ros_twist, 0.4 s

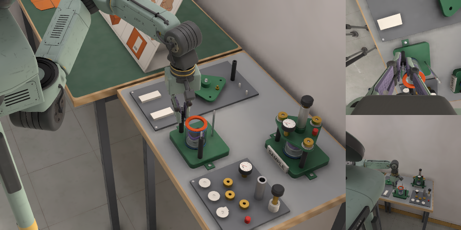R 579 -107 85, 1 0 -100, 96 -30 1, 11. Base. Camera 64 -927 1005, 37 62 -69, 86 -50 1

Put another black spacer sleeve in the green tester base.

twist: {linear: {x: 0.000, y: 0.000, z: -0.001}, angular: {x: 0.00, y: 0.00, z: 0.00}}
gripper: {position: 0.023}
cmd_vel: {linear: {x: 0.000, y: 0.000}, angular: {z: 0.000}}
